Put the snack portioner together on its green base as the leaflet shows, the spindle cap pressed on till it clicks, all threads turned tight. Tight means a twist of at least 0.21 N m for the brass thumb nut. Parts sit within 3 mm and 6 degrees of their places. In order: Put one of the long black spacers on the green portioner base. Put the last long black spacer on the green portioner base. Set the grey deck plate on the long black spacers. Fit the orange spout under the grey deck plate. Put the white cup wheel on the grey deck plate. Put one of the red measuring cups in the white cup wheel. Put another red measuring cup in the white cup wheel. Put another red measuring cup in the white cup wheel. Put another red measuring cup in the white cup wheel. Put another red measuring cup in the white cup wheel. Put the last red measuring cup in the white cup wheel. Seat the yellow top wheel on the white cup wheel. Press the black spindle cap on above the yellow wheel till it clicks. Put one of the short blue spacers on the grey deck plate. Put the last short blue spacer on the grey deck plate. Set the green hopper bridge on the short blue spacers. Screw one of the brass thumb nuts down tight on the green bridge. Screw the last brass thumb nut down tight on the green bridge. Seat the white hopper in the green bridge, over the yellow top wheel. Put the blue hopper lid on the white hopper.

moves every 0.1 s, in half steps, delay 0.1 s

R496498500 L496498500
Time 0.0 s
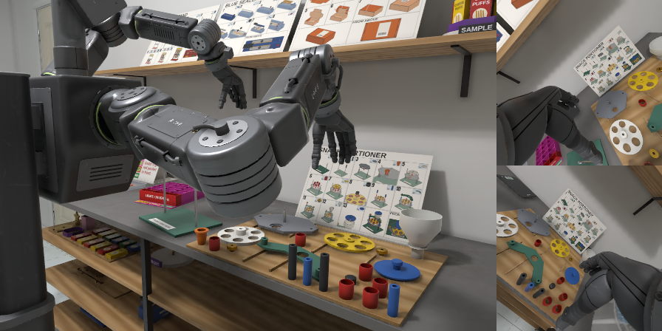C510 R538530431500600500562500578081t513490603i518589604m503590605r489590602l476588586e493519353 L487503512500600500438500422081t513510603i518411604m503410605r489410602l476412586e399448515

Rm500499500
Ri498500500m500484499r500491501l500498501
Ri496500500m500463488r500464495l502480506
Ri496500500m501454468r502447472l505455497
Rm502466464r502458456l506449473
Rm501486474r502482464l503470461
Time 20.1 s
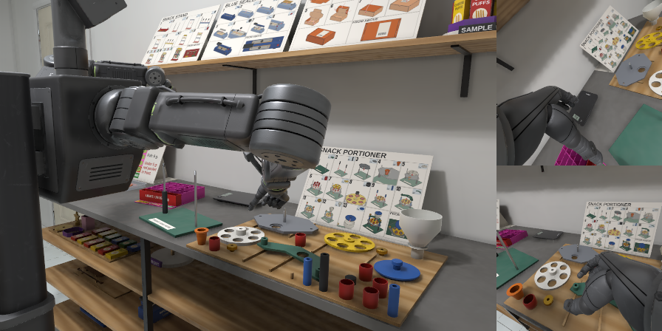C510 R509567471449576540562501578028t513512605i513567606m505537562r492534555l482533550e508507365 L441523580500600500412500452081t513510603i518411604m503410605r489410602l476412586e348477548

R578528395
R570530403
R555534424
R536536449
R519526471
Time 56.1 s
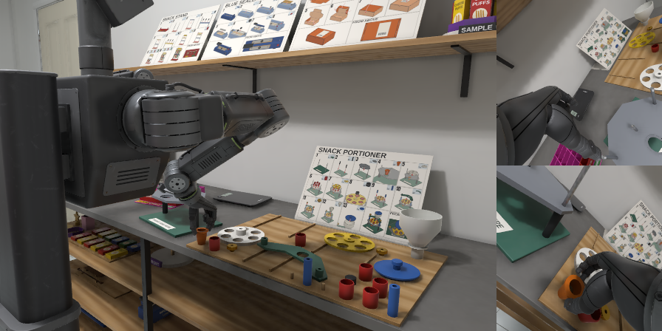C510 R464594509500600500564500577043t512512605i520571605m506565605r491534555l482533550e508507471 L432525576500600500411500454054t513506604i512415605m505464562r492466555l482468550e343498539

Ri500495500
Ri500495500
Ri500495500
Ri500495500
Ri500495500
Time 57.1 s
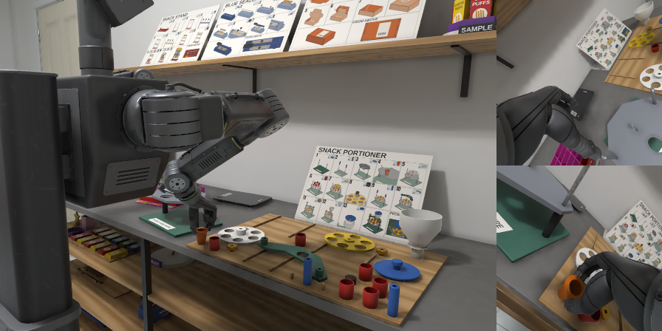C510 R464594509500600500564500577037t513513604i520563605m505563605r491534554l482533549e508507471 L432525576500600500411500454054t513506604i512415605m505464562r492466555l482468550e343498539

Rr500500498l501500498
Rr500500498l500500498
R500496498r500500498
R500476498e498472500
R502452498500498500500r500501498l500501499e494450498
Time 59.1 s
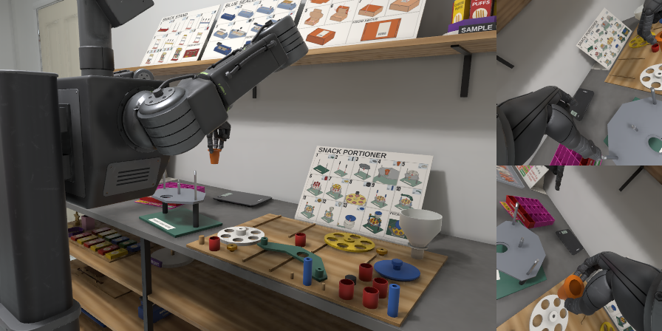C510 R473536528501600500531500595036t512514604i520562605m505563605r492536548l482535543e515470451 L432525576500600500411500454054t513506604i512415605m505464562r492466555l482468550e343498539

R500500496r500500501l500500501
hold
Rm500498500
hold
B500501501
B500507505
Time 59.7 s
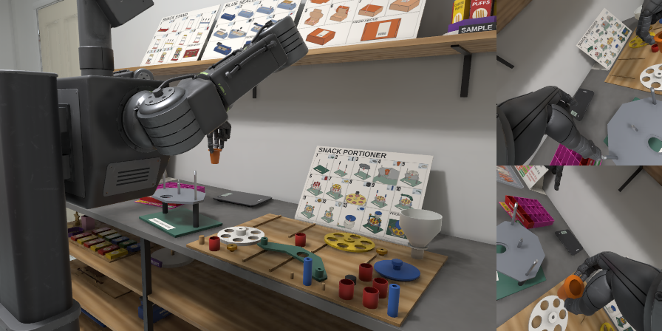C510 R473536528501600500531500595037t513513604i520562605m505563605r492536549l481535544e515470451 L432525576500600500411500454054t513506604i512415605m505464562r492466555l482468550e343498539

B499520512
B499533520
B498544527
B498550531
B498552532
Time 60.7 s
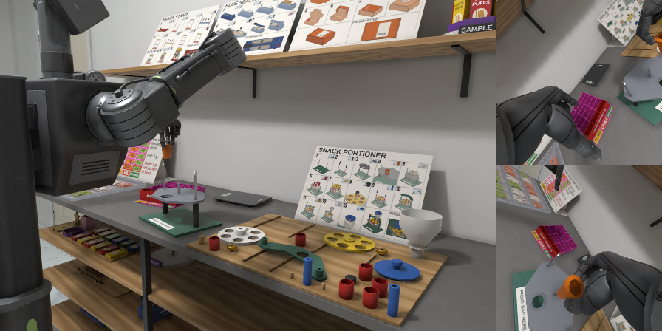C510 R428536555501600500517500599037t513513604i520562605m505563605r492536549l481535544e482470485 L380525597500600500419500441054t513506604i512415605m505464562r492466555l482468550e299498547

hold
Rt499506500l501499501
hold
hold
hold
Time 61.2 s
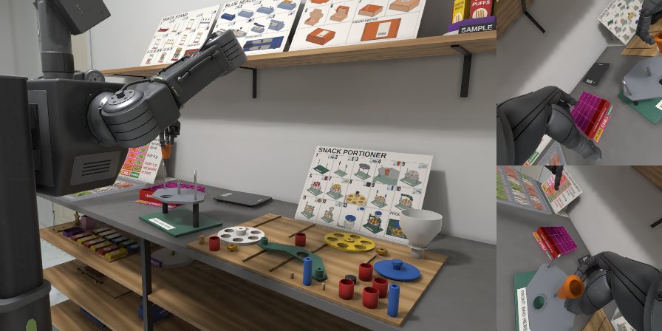C510 R429536555501600500517500599037t512513605i520562605m505563605r492536549l482534545e481470485 L381525596500600500419500442054t513506604i512415605m505464562r492466555l482468550e299498546

hold
hold
Rt502507499i500497500
hold
hold
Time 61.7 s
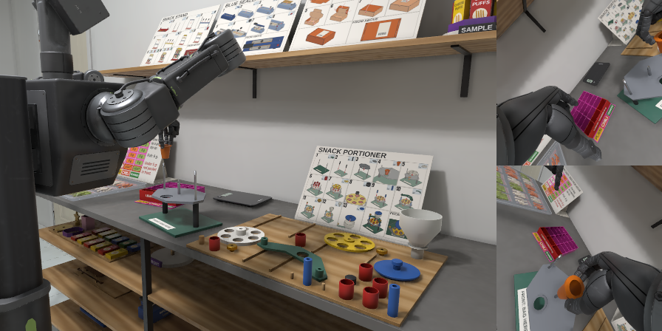C510 R429536555501600500517500599037t512513605i520563605m505563605r492536549l482534545e482470485 L381525596500600500419500442054t513506604i512415605m505464562r492466555l482468550e299498546

hold
R500508496
R502522496t500505500m500497499
R500550496
R500574498
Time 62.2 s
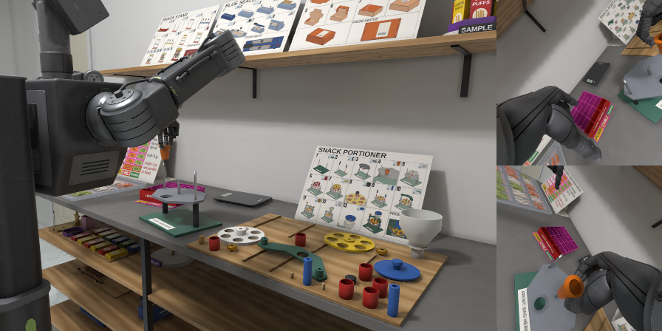C510 R429538555501600500517500599037t513513605i520563605m505562605r492536549l482534545e482472487 L381525596500600500419500442054t513506604i512415605m505464562r492466555l482468550e299498546

R500590498e499544530
R500596498e499548530
R502596496e497552530
R500590494t500508499i500496499e505566528
R500576496m500497499l500501499e511574524
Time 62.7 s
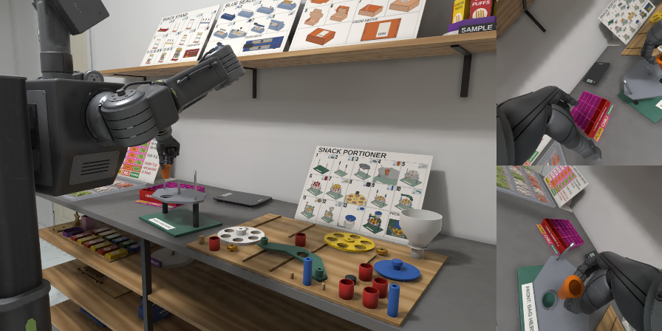C510 R428557555501600500517500599037t513513605i520562605m505562605r492536549l482534545e481483493 L380525596500600500419500442054t513506604i512415605m505464562r492466555l482468550e299498546

R502558496t500507499m500498499
R502534498t500506499
hold
hold
R500498496
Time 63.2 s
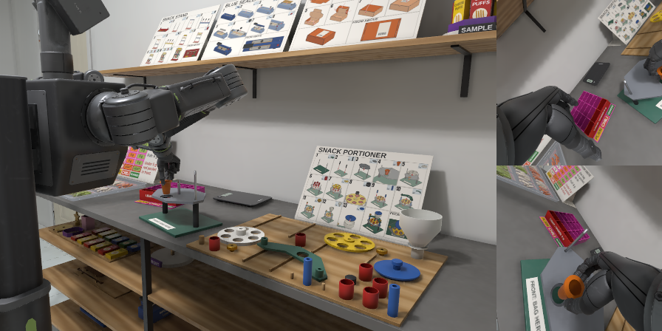C510 R429567555501600500517500599037t512513605i520562605m505562604r492536549l482535544e483490495 L381525596500600500419500442054t513506604i512415605m505464562r492466555l482468550e299498546

hold
hold
R502508498500502504500
R504518498
R504528498498500504500
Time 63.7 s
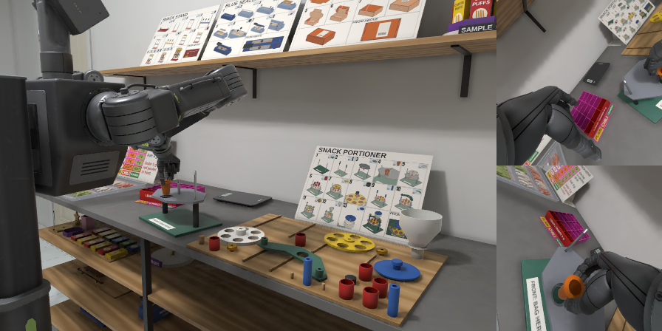C510 R429568555499600500517500598037t512513604i520562605m505562604r492536549l482535544e483492495 L380525596500600500419500442054t513506604i512415605m505464562r492466555l482468550e299498546

R502532498
R502536498e504536506
R500536496e508546504
R502534496e510548502
R500530496e506538502
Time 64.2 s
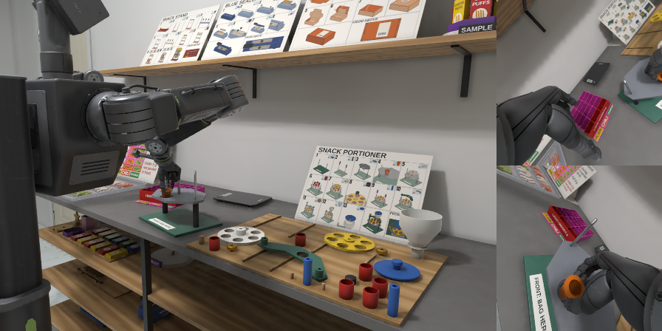C510 R429576555499600499517501599037t512513604i520562605m505562604r492536549l482535544e485499496 L380525596500600500419500442054t513506604i512415605m505464562r492466555l482468550e299498546

R500522496e502522502
hold
hold
Rt501508499i499497500
Rt502509499i499496500m500497500
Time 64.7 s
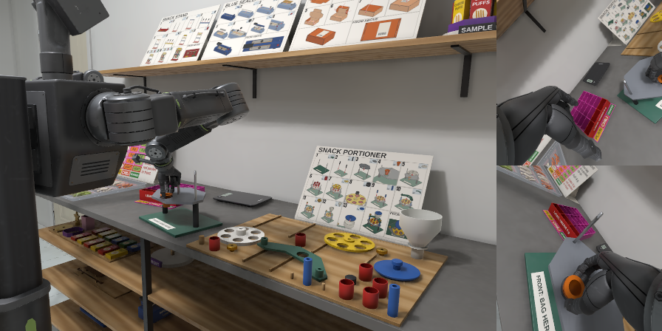C510 R429578555499600499517501599037t512513604i520562605m505562604r492536549l482535544e485502496 L380525596500600500419500442054t513506604i512415605m505464562r492466555l482468550e299498546

Rt502510499r500500499
Rl500500499
Rt500508499
R502500498t500503500i500498500m500499500
R502498498t500499500i500501500m500501500r500500501l500500501
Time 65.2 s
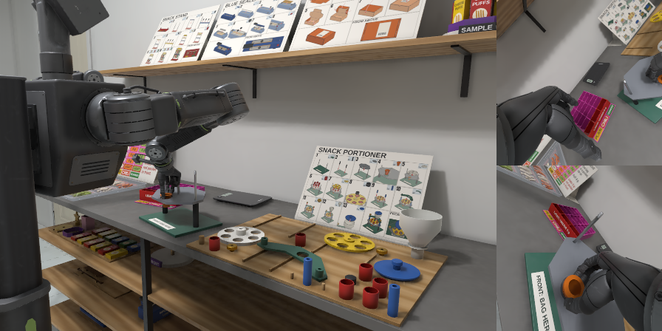C510 R429578555499600499517501599037t513513605i520562605m505562604r492535548l482535543e485502496 L380525596500600500419500442054t513506604i512415605m505464562r492466555l482468550e299498546

Rt500499500
Rt500499500i500502500m500502500
R500500498t500498500i500503500m500503500
Rt500496500i500507500m500505500
R500490498t500494500i500512500m500508501r500499502l501499502
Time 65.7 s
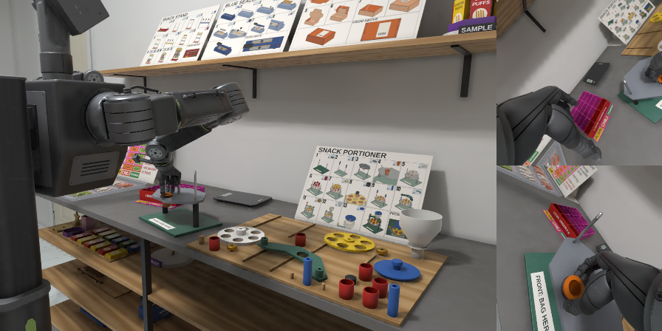C510 R429578555499600499517501599043t513510605i520564605m505565604r492536549l482535544e485502496 L380525596500600500419500442054t513506604i512415605m505464562r492466555l482468550e299498546

R500480498t500496500i500512500m500508501r500499504l500499502
R500478498i500508500m500506501
Ri500501500m500502500r500500503l500498503
Ri500497500l501499503
R502498496r500500502l501500503
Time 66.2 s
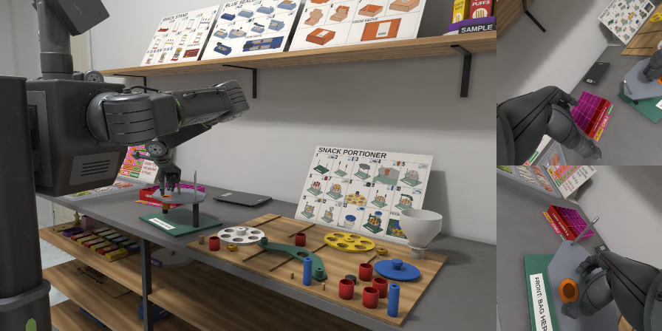C510 R429575555499600499517501599056t513506605i520574605m505573605r492535553l482533548e485500496 L380525596500600500419500442054t513506604i512415605m505464562r492466555l482468550e299498546

Rl500500501
Rl500500501
hold
Rt500497500i499504501m499492497
Rt499492500i496510500m499477488
Rt500487499i495513499m499469473r500499501
Rt500487499i494511498m500475465
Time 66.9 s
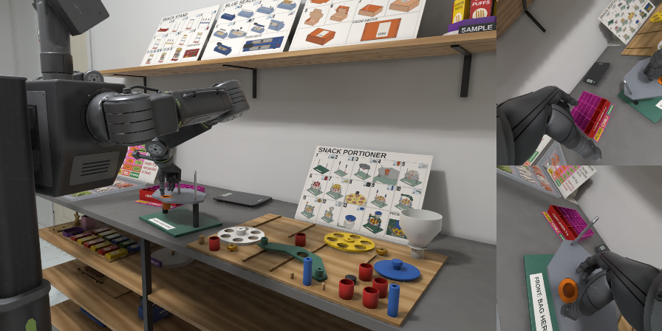C510 R429575555499600499517501599055t512500605i518580606m504556597r492534555l482533550e485500496 L380525596500600500419500442054t513506604i512415605m505464562r492466555l482468550e299498546

Rm501487475
Rm500496489
Rm501498494
Rm500500495
R502490496500498500500t500509501i500496501
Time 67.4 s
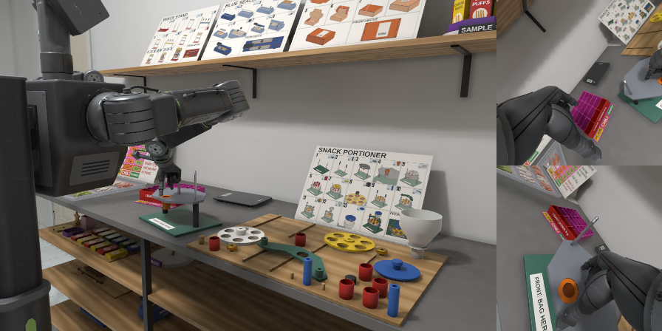C510 R429575555499600499517501599060t513490603i513589604m505536565r492534556l482533550e485500496 L380525596500600500419500442054t513506604i512415605m505464562r492466555l482468550e299498546

R504466496500494500500t500514501i500491501
R512436492502488500500t500514501i500487501e515452477
R527408485502480500500t500503501i500495501
R547398472502474500500t500508500i500490500m500500498r500500498l500500499
R572402459500472500500t500502500i500496500m501500500r499500500l500500501
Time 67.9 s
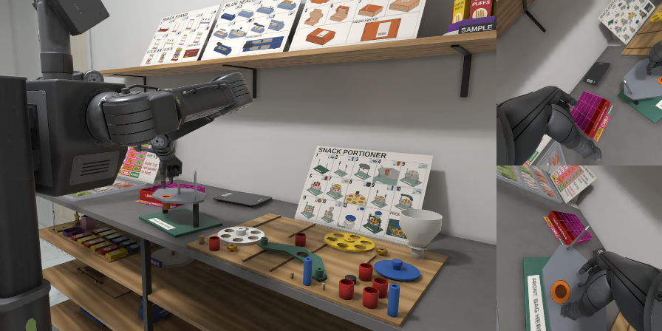C510 R432565554499600500509500600042t513503605i513577606m505537562r492534556l482533550e490491489 L380525596500600500419500442054t513506604i512415605m505464562r492466555l482468550e299498546

R594420448500470500500i500499500l501500500
R612442441500470500500i500501500m500500501r500500501l500500501e577472375
R620464437500470500500e571490371
R623482433500470500500e563504369
R623498433500470500500
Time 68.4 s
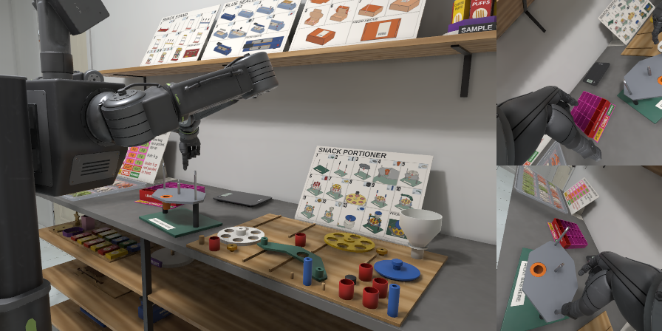C510 R453551543499600500487500599037t513505605i513573606m505537562r492534556l482533550e506485463 L381525596500600500419500442054t513506604i512415605m505464562r492466555l482468550e299498546

R623512435500470498500
R622528437500474498500
R614544441498478498500
R602562446498484500500
R586580452
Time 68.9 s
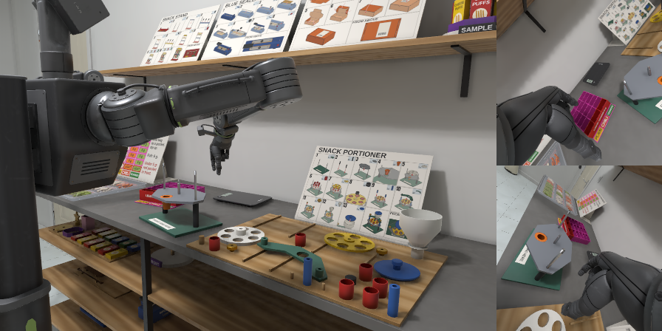C510 R478555531500600500468499595037t513505605i513573606m505537562r492534556l482533550e514495440 L381525596500600500419500442054t513506604i512415605m505464562r492466555l482468550e299498546

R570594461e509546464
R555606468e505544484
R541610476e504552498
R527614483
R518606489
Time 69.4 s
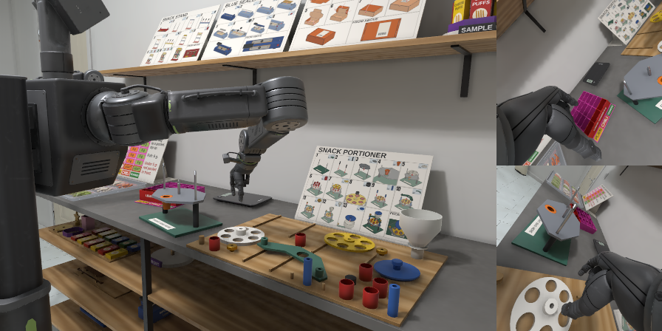C510 R492576524499600500466500594037t513505605i513573606m505537562r492534556l482533550e516506436 L381525596500600500419500442054t513506604i512415605m505464562r492466555l482468550e299498546

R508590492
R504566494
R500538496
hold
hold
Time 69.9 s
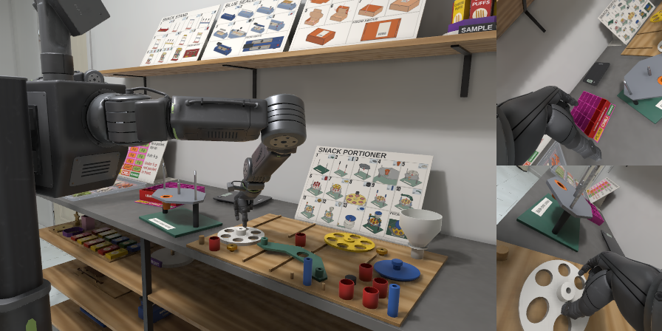C510 R494592523500600500466500594037t513505605i513573606m505537562r492534556l482533550e516511439 L381525596500600500419500442054t513506604i512415605m505464562r492466555l482468550e299499546

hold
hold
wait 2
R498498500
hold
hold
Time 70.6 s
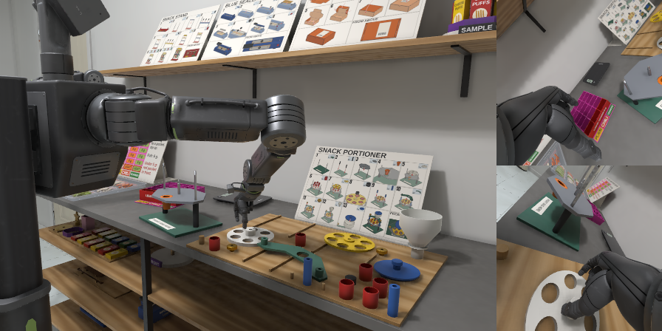C510 R493592523500600500466500594037t513505605i513573606m505537562r492534556l482533550e516511439 L381525596500600500419500442054t513506604i512415605m505464562r492466555l482468550e299499546

hold
R516498495
R530498491
R542500488502498500500
R540500488
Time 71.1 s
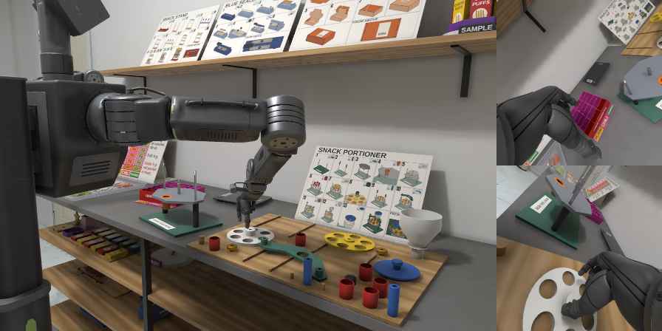C510 R497592523500600500466500594037t513505605i513573606m505537562r492534556l482533550e516512437 L381525596500600500419500442054t513506604i512415605m505464562r492466555l482468550e299499546

R528500493
R514498495500500498500
R502498498
hold
hold
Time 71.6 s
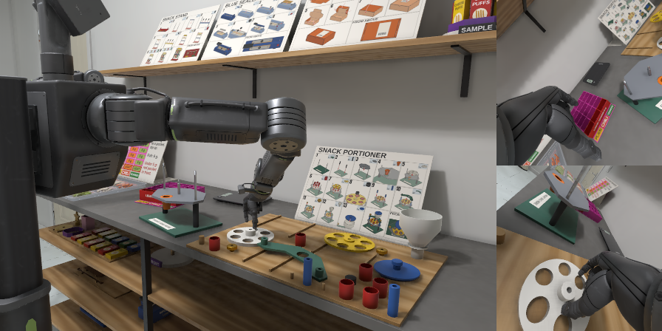C510 R501592522500600500465500594037t513505605i513573606m505537562r492534556l482533550e516513436 L381525596500600500419500442054t513506604i512415605m505464562r492466555l482468550e299499546

hold
R498514498t500503500i500496500
R498528498e499510518
R498536498t500503500i500496500e499512520
R500534498t500503500i500496500e499510518
R500522498500500500500t500503500i500496500
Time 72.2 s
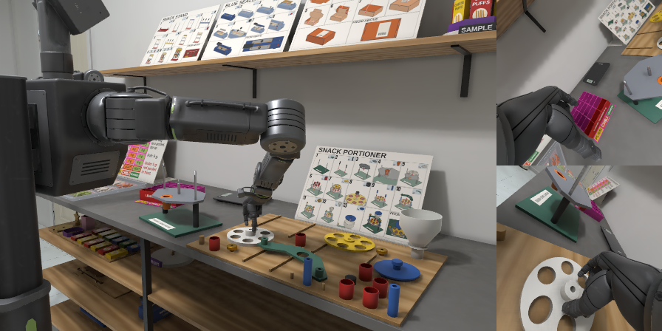C510 R501598522500600500465500594031t513509605i513568606m505537562r492534556l482533550e516514438 L381525596500600500419500442054t513506604i512415605m505464562r492466555l482468550e299498546

R500510498t500503500i500495500
Rt500503500i500495500
Rt500504500i500494500
Rt500504500i500494500
Rt500505500i500494500
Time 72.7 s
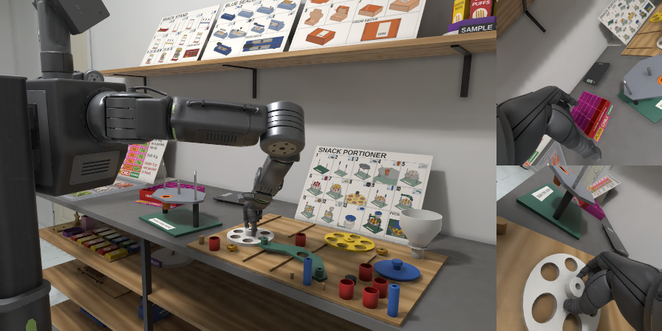C510 R501599522500600500465500594023t513513605i513561606m505537562r492534556l482533550e516515439 L381525596500600500419500442054t513506604i512415605m505464562r492466555l482468550e299498546

Rt500505500i500494500
Rt500505500i500499500
Rt500506499i500500499
Rt499503499i500494498
Rt500508498i501487497m500500499r500500498l500500498
Rt501513497i502482495m500500497l501500498
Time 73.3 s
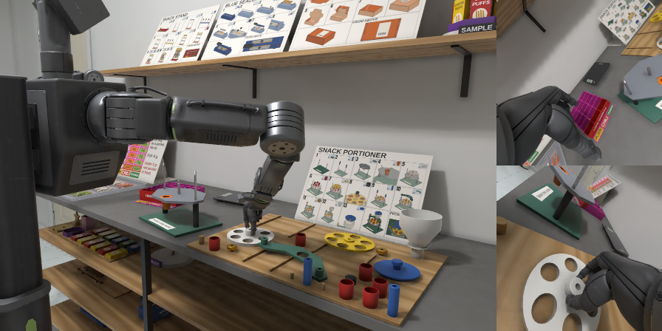C510 R501599522500600500465500594016t513519605i513558605m505537562r492534556l482533550e516515439 L381525596500600500419500442054t513506604i512415605m505464562r492466555l482468550e299498546

Rt502516496i503482495r500500497l501500498
Ri503484495m500500497l501500498
R498486498m500500497r500500498
R498464498t501516496r500500498l500500498
R496432500500502500500m500500497r500500498l500500498
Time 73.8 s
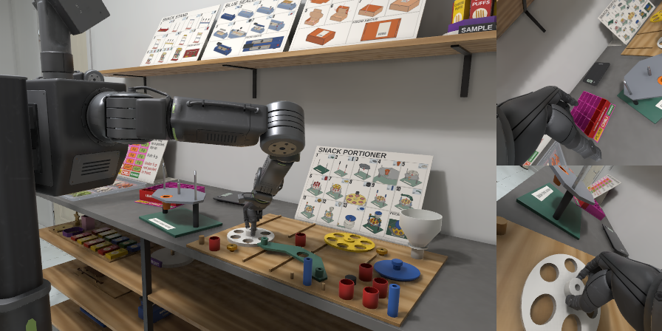C510 R501598522500600500465500594015t513519604i514556605m505537557r492533552l483533547e516514438 L381525596500600500419500442054t513506604i512415605m505464562r492466555l482468550e299498546

R496400502500504500500
R490376504500506500500m500500498r500500498l500501498
R484364507500506500500m500500498r500500498e499452472
R475360513500506500500e497450484
R467360519500506500500e496446500
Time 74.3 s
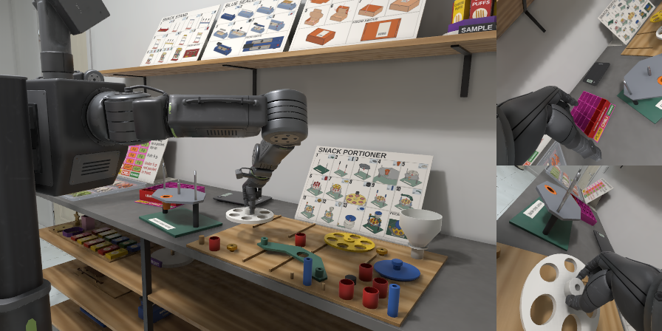C510 R499576523500600500468500595015t513519604i514556605m505537554r492533549l482534544e516505432 L381525596500600500419500442054t513506604i512415605m505464562r492466555l482468550e298497546

R455366530500506500500m500501499r500501499l500501499e495448516
R441372538500508502500e493446532
R428386547e490444554
R414402553498506500500
R402420562500506500500t502516496r499501499
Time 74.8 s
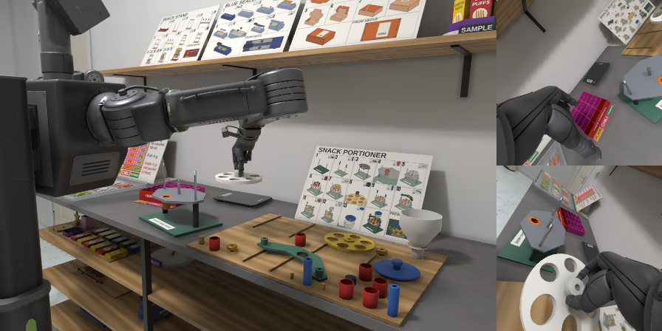C510 R488549530500600500473500596016t513519604i514556605m505538553r492534548l482535543e514493438 L381525596500600500419500442054t513506604i512415605m505464562r492466555l482468550e299498546

R393440568500508500500
R387458573e464448608
R383474575500506500500e455452614
R383486575502506500500e447460616
R383500575502506500500e441472616
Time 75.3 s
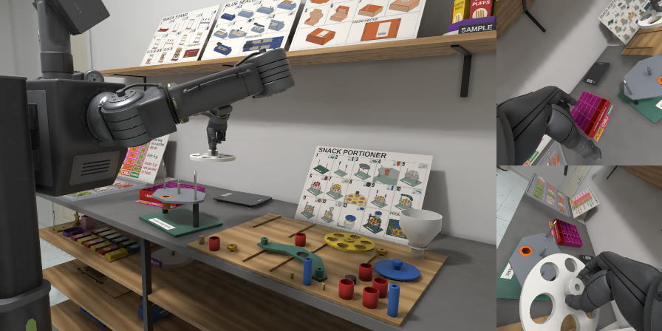C510 R465539546500600499477501597016t514519604i514556605m505538553r491535547l482535543e506482461 L381525596500600500419500442054t513506604i512415605m505464562r492466555l482468550e299498546

R389516571e436486613
R397536566502504502500e436502607
R412560556e442520594
R430580543
R453590528
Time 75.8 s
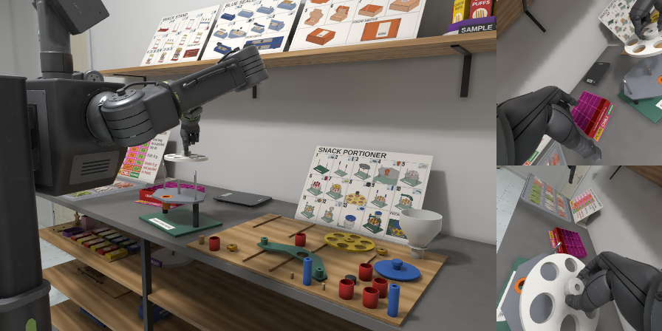C510 R442545560500600499481501598016t514519604i514556605m505538553r491535547l482535543e493483482 L380525596500600500419500442054t513506604i512415605m505464562r492466555l482468550e299498546

R475582515
R490560504
R498534498
hold
hold
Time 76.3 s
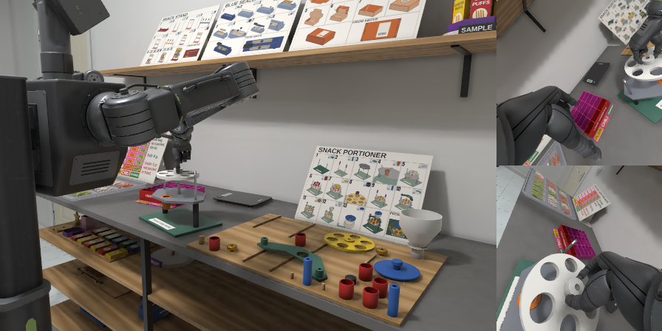C510 R437559563500600500481500598016t514519604i514556605m505538553r491535547l482535543e491490488 L381525596500600500419500442054t513506604i512415605m505464562r492466555l482468550e299498546

hold
hold
hold
R502498496
R504498496
hold
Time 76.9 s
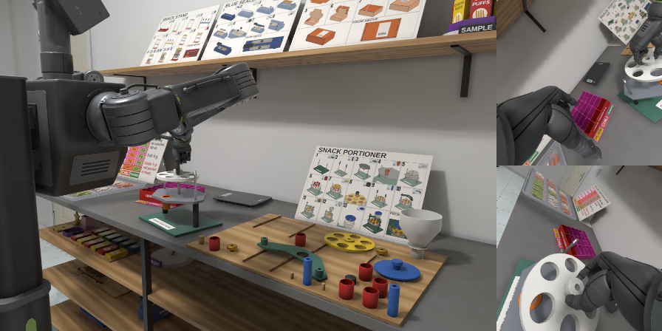C510 R438559563500600500481500598016t514519604i514556605m505538553r491535547l482535543e491490488 L381525596500600500419500442054t513506604i512415605m505464562r492466555l482468550e299498546

hold
R502498496
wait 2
R500506498502494496500
R500516500502492492500
R500528500502492494500
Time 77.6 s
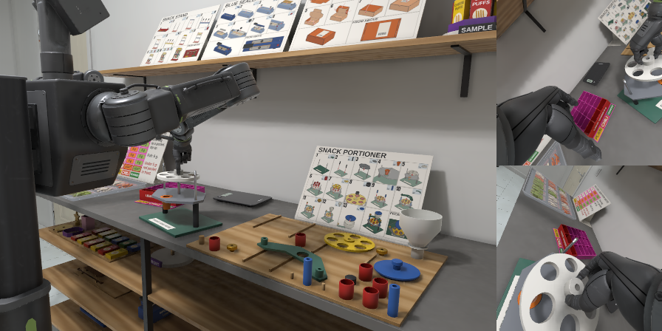C510 R438560563501600501479500598016t514519604i514556605m505538553r491535547l482535543e491490488 L381525596500600500419500442054t513506604i512415605m505464562r492466555l482468550e299498546

R500532498e492514512
R500536496
R500536496
R500536496
R502536498
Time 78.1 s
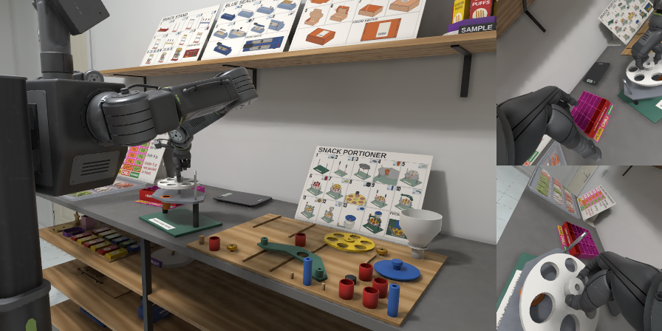C510 R438568564503600501476500597016t514519604i514556605m505538553r491535547l482535543e490494490 L381525596500600500419500442054t513506604i512415605m505464562r492466555l482468550e299498546

R500536496
R500532496
R500522496
hold
hold
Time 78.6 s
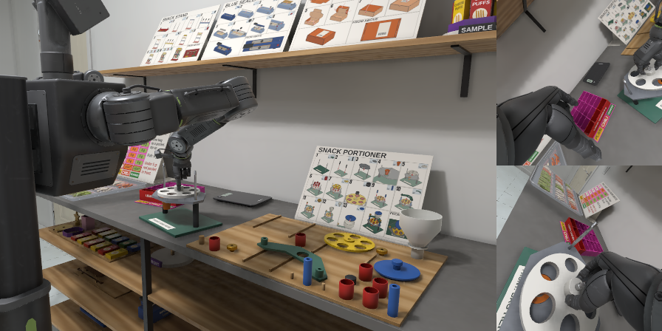C510 R438574564503600501476500597016t514519604i514556605m505538553r491535547l482535543e490499491 L381525596500600500419500442054t513506604i512415605m505464562r492466555l482468550e299498546

hold
Rt500512497i501488497r500501500
Rt500504499i500496499
Rt500499500i500501500r500499500
Rt500499500r500499500
Rt500498500i500501500
R500494496t500498500i500502500
R500478496t500495500i500507500m500500501r500500501l500500501
R502456496t499490500i500512500m500499505l500499503
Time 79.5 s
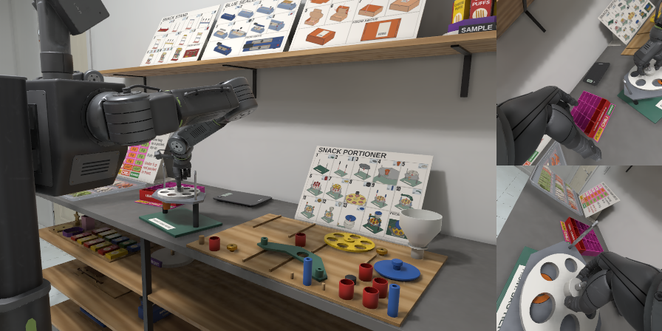C510 R438574564503600501477500597022t514514605i513560606m505538553r491535548l482535543e490498491 L381525596500600500419500442054t513506604i512415605m505464562r492466555l482468550e299498546

R502424496500502500500t499490500i500513500m500498506r500499505e498448488
R504398494500504500500t499494500m500499506r500499504l501498503e499432480
R506380488500506500500m500500504l501499503e501424472
R509372480500506500500m500501503r500500502l501499502e506428462
R517376465498506502500m500500502e514432449
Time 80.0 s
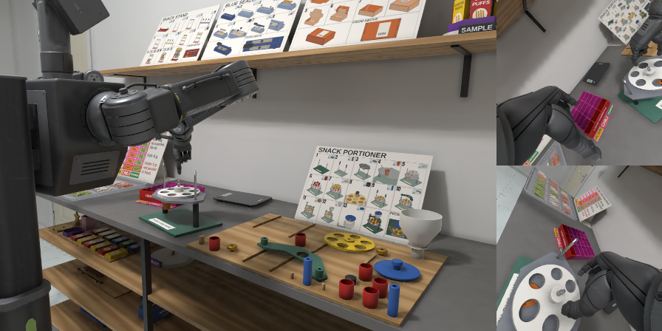C510 R439550562503600501480499598037t513505605i513573606m505537561r492533553l482533548e491485486 L380525596500600500419500442054t513506604i512415605m505464562r492466555l482468550e299498546

R526384451r500500502l500500502
R539414426498506502500
R550452406r500500502
R558500396498506500500
R558538394498506500500e554518412
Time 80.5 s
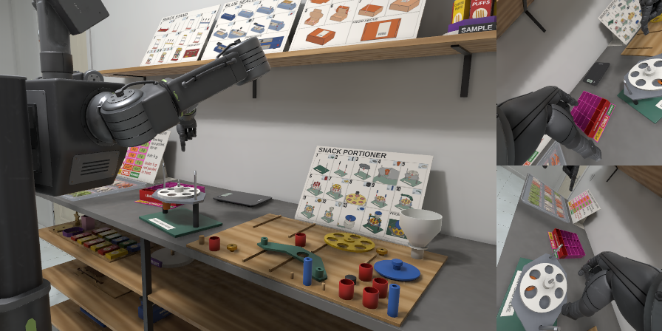C510 R447537548502600501483499599037t513505605i513573606m505536562r492533555l482533550e500477469 L380525596500600500419500442054t513506604i512415605m505464562r492466555l482468550e299498546

R556564398498506502500e551532416
R552576402498506502500
R550582404498506502500
R550584404
R550584406498506500500
